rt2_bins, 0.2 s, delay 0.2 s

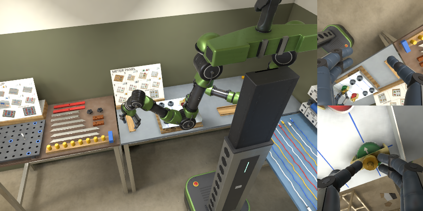R 417 141 116, 0 -1 -100, -37 -93 1, 28, tips 0 -23 145, 12 22 146, -12 23 147. L 151 635 379, 0 0 -100, 67 74 0, 64, tips 0 41 145, 12 -40 146, -12 -40 146. Base. Camera -834 703 1423, 71 -17 -68, -25 -97 -2

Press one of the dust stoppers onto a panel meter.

0 128 128 128 129 128 210 179 128 127 128 128 128 128 128 128 128 128 128 128 128 128 128 126 128 128 128 128 128 128 128 128 128 128 128 128
